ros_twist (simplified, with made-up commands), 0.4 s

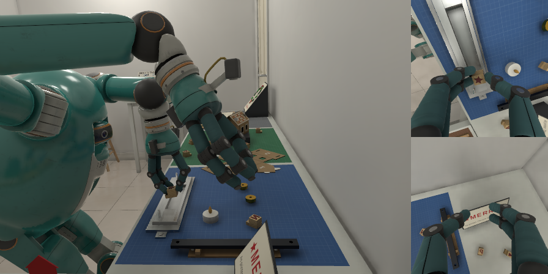R 497 -564 227, 49 -37 -79, -45 -88 13, 33, tips 0 -26 145, 12 25 147, -12 25 147. L 375 -254 73, 13 -1 -99, 87 -48 12, 16, tips 0 17 146, 12 -15 146, -12 -17 147. Base. Camera 424 -936 379, 6 96 -26, 99 -8 -6

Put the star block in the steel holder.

right_twist: {linear: {x: 0.000, y: 0.000, z: 0.000}, angular: {x: 0.00, y: 0.00, z: 0.00}}
right_gripper: {position: 0.034}
right_thumb: {thumb_x: 0.000, thumb_y: 0.000, thumb_z: 0.000}
right_index: {index_x: 0.000, index_y: 0.000, index_z: 0.000}
right_middle: {middle_x: 0.000, middle_y: 0.000, middle_z: 0.000}
left_twist: {linear: {x: -0.002, y: 0.002, z: -0.054}, angular: {x: 0.02, y: -0.01, z: -0.02}}
left_gripper: {position: 0.000}
left_thumb: {thumb_x: 0.000, thumb_y: -0.013, thumb_z: -0.004}
left_index: {index_x: 0.000, index_y: 0.010, index_z: -0.003}
left_middle: {middle_x: 0.000, middle_y: 0.011, middle_z: -0.003}
cmd_vel: {linear: {x: 0.000, y: 0.000}, angular: {z: 0.000}}
